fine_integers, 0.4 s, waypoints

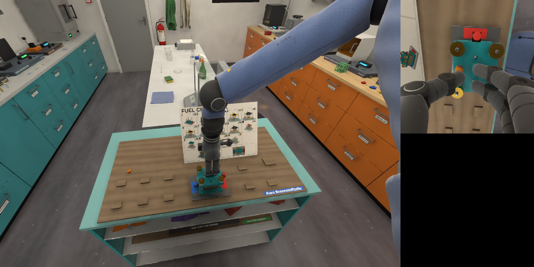R 584 -77 151, 4 0 -100, -100 -7 -4, 10, tips 0 -15 175, 15 18 178, -15 18 178. Base. Head -4 42. Camera 137 -10 754, 74 -5 -67, -6 -100 0
58401,-7701,15068,-22782,21229,-431,1039,0,-1507,17490,1517,1810,17794,-1517,1755,17813,0,0,0,-632,7327

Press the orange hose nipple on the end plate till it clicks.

58137,-7817,15115,-22919,21348,-191,3297,0,-3488,18080,1517,2110,17794,-1517,2055,17813,-1,3,3,-657,7327
